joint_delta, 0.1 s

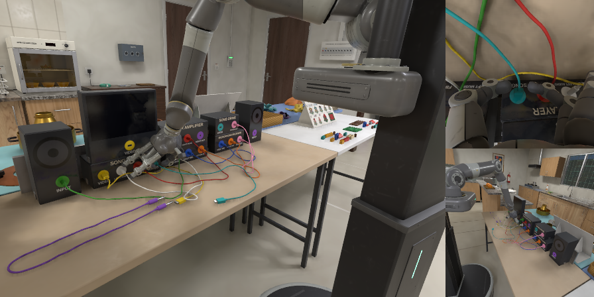R joints -49 69 -10 92 -11 -8 -43, 578 416 39, 39 22 -89, -30 95 10, 29, tips 0 -27 158, 30 125 156, 0 25 160, -30 125 157. Torso joints 935. Base. Camera -344 649 437, 82 -47 -32, -49 -87 4

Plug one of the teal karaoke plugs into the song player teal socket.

R496475500535497489498501t500499500i500500500m500501500r500500500 B500500500
